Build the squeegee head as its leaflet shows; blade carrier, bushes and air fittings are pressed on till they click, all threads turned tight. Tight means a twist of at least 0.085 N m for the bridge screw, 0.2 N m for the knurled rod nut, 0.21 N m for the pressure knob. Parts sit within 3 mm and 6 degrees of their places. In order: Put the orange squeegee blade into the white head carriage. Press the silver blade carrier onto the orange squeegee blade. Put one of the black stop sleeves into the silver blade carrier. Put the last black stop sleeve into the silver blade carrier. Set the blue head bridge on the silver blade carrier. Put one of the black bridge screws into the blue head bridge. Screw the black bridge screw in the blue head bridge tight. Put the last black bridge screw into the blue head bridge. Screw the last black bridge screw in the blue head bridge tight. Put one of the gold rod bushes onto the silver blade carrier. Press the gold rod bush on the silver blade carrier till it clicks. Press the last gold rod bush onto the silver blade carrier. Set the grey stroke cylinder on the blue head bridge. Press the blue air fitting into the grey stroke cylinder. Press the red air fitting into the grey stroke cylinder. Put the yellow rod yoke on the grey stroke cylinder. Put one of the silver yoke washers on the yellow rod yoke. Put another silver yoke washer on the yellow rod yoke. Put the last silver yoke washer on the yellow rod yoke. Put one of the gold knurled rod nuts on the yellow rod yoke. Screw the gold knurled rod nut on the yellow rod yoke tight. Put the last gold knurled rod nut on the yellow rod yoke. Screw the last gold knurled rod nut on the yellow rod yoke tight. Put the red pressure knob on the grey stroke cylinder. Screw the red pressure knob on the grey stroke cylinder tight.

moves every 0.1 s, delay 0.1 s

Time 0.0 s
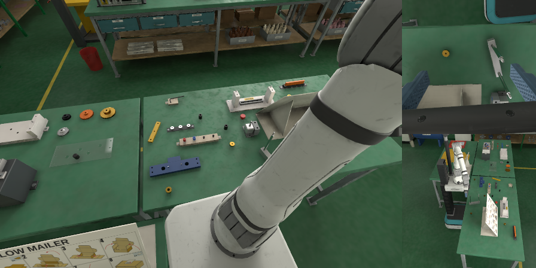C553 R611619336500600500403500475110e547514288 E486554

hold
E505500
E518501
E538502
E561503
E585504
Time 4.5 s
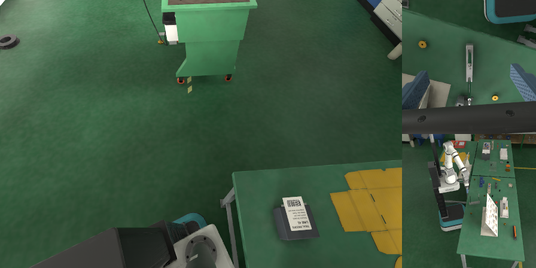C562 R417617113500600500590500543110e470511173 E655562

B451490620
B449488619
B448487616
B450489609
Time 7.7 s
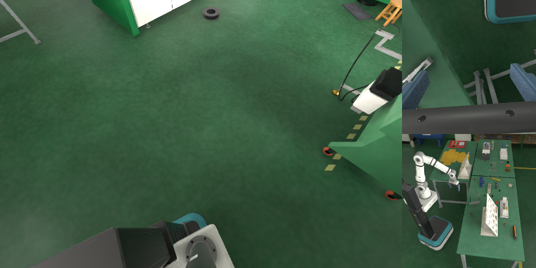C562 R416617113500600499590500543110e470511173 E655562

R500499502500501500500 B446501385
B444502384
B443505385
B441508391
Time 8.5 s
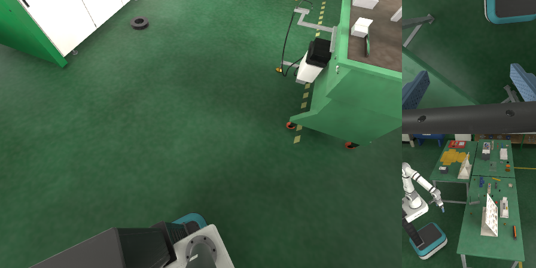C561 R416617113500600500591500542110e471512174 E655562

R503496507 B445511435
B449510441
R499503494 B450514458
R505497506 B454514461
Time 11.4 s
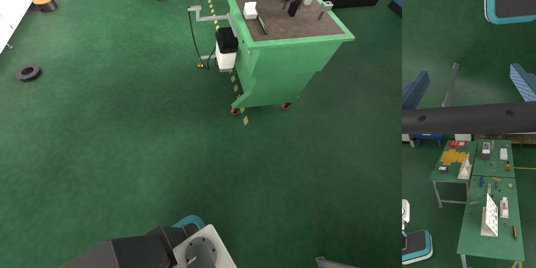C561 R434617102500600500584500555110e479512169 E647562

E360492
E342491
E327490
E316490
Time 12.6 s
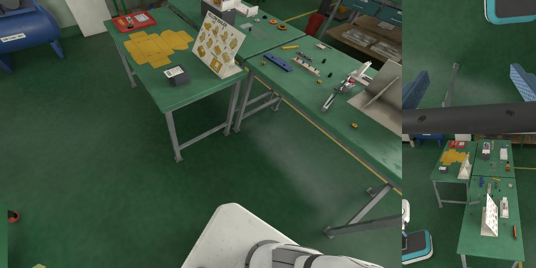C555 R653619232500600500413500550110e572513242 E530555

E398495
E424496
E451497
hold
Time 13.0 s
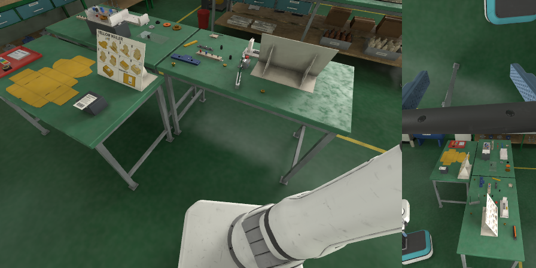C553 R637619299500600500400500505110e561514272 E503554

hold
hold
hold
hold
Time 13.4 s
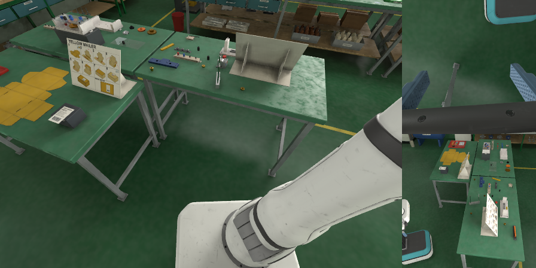C553 R631619311500600500400500496110e557514277 E498553

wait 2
B501500500
B504500499
B508500498
B512500497
B517500495
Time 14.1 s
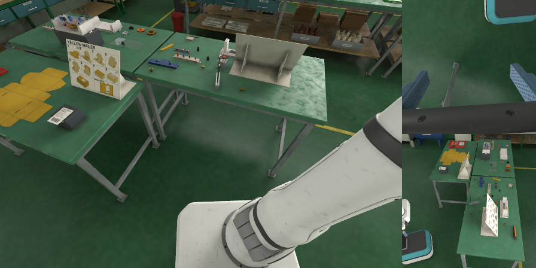C553 R631619311500600500400500496110e557514277 E498553

B521500493
B525500490
B529499488
B533499484
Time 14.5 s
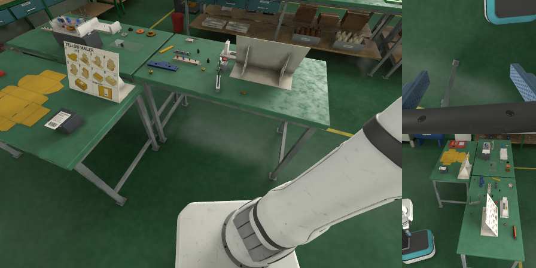C553 R631619311500600500400500496110e557514276 E498553

B537499482
B541499481
B544498479
R500500500 B547498478
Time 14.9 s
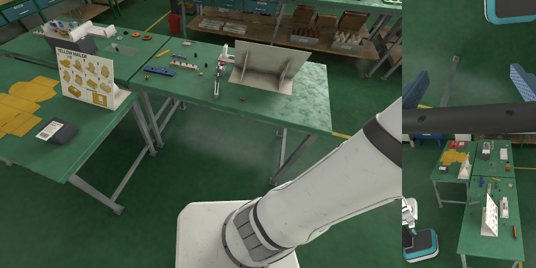C553 R631619311500600500400500496110e557514275 E498553

B550498478
B552497479
B554497479
B557497479
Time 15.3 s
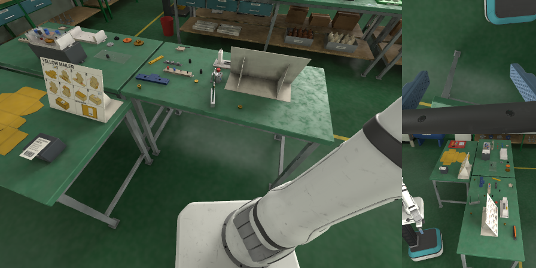C553 R631619311500600500400500496110e557514274 E498553

B559497479
B560497480
B560497481
B561497482
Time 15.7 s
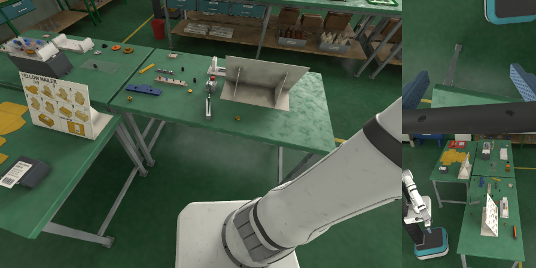C553 R631619311500600500400500496110e557514274 E498553

R500500500 B562496484
B563497485
B562497487
B561497488
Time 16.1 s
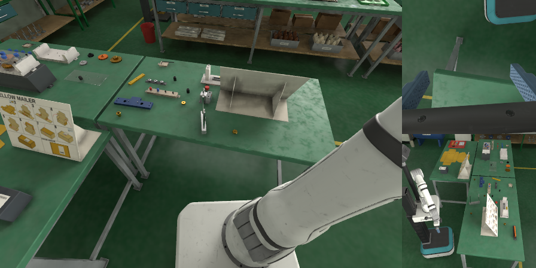C553 R630619311500600500400500496110e557514274 E498553

B561497488
B560497491
B558498491
B556498491
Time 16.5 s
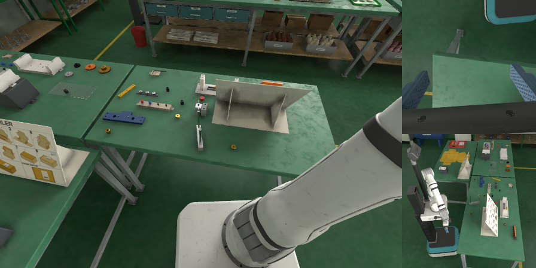C553 R630619311500600500400500496110e557514274 E498553

B554498493
B552498493
B550498493
B548498494
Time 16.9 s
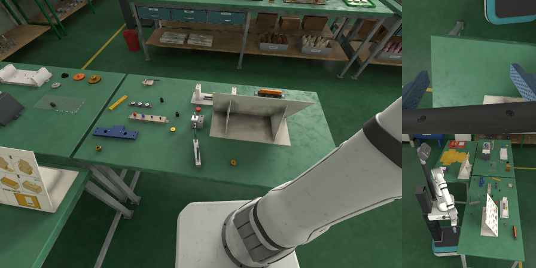C553 R631619311500600500400500496110e557514274 E498553

B545498495
B541498495
B537498496
B534498498
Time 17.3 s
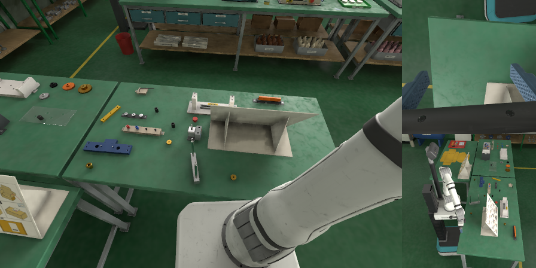C553 R631619311500600500400500496110e557514275 E498553

B530498500
B526498501
B522498501
B518498501
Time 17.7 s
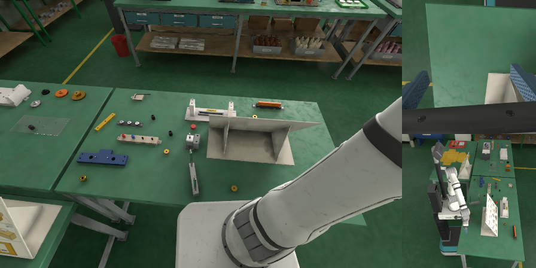C553 R631619311500600500400500496110e557514275 E498553

B513498501
B509498500
hold
hold
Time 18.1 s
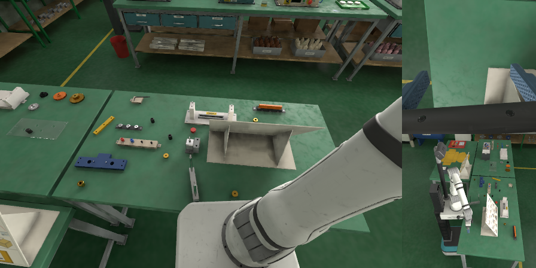C553 R631619311500600500400500496110e557514277 E498553

hold
R499499502500498500500 B500500500
R497497507500495500500
R492493516500488500500
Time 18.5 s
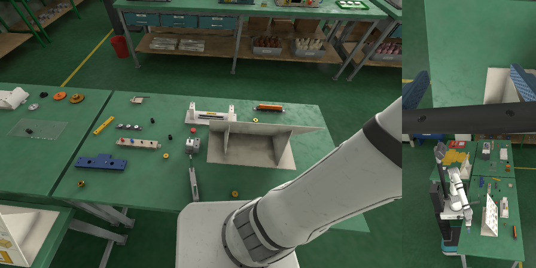C553 R630619312500600500400500495110e557514277 E498553

R486489524500481500500
R480484535500471500500
R476480544500465500500
R474478549500461500500
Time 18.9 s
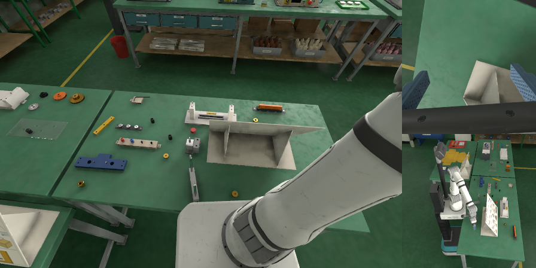C553 R624614323500600500407500464110e554513278 E498553

R473478550500460501500
R473478550500459501500
R473478551501459501500
R473478551501460501500
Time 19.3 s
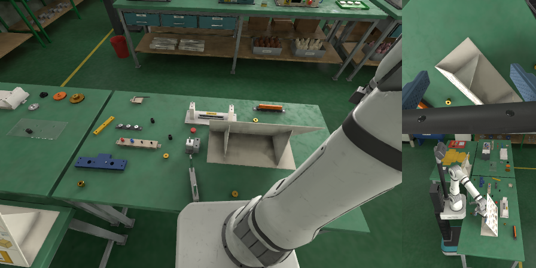C553 R613605342500600499440500420110e551513280 E498553

R473477551500460501500
R473477551500459500500
R473478551501459500500
R473478551501460501500
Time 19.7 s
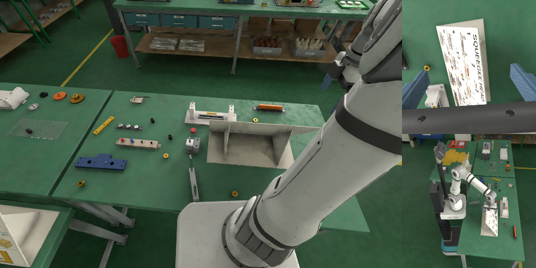C553 R601596362501600499492499400110e551514286 E498553

R473478551500460501500
R473478551500460501500
R473478551500460500500
R473478549501460500500
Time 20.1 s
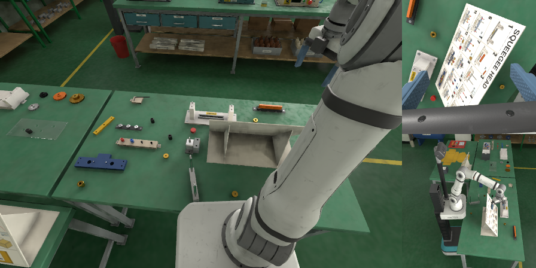C553 R590587382500600499546499411110e552517297 E498553

R474479547501462501500
R478482541500467501500
R483486533500474501500
R489491521500484500500
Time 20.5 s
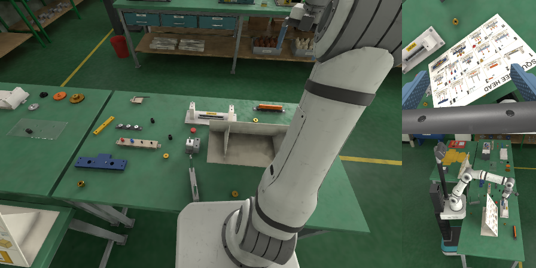C553 R580579400500600499583499445110e552522310 E498553

R494495510501492500500
R498498503501497500500
hold
hold
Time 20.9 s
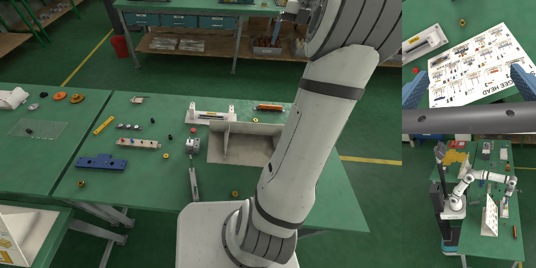C553 R577577404500600500589500455110e552524315 E498553

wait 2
R501502501500501500460
R503508503500503500460
R507519507500508500460
R511531511500513500500
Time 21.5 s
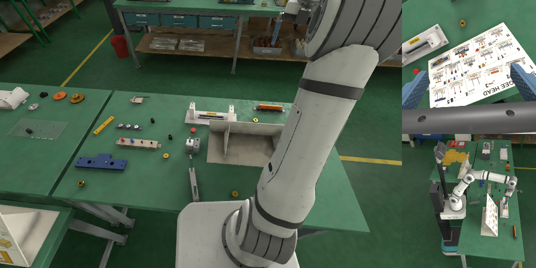C553 R578578405500600500588500453110e553524315 E498553

R514544516500518500460
R517553520500521500460
R518558522500523500460
R519558522500524500460
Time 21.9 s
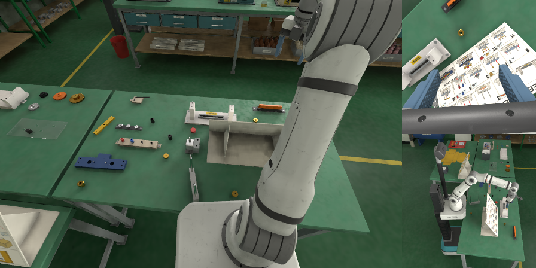C553 R583594411500600500575500434074e556529322 E498553

R519558521501525500465
R519558521501525500500
R518559521501524500500
R518559522500524499500
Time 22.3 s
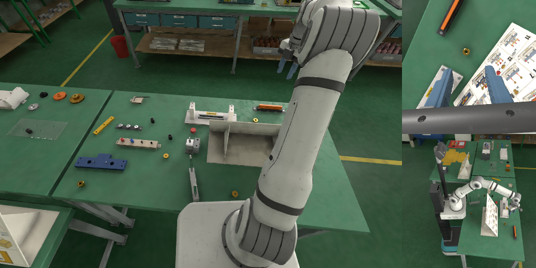C553 R590618420499600500549500413038e562539334 E498553

R519558522500524499500
R519558522501524500500
R519557521501524500500
R518556521501523500500
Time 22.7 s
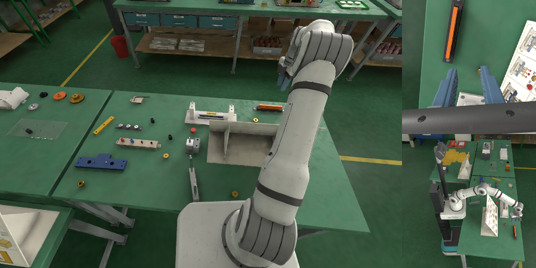C553 R598642429500600499517500401030e568555345 E498553

R516549519500520499500
R513540515500516499500
R509525509501511499500
R505513504501506500500
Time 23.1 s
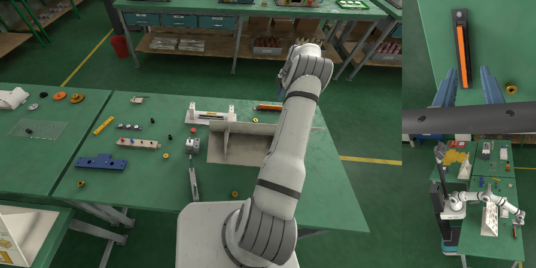C553 R604662436500600499489499401030e573573354 E498553

R502504502
hold
hold
hold
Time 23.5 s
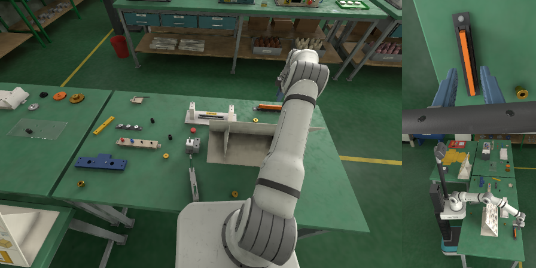C553 R605665438500600500483500401030e574576355 E498553

hold
hold
R499503500
R499507501500498500500
R499516502500496500500
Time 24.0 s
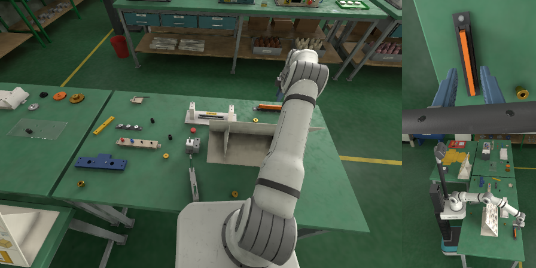C553 R605666438500600500484500401030e574576356 E498553

R499523503500495500500
R498528502500496500500
R499528501
R500525500
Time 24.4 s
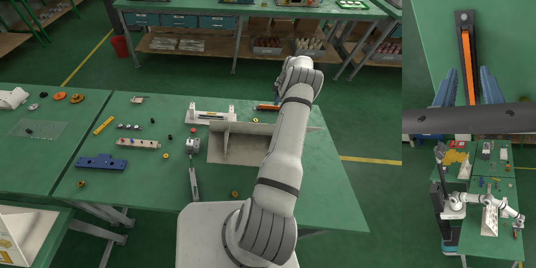C553 R604675439500600500489500401030e574582357 E498553

R500522500
R500515500
R500509500
hold
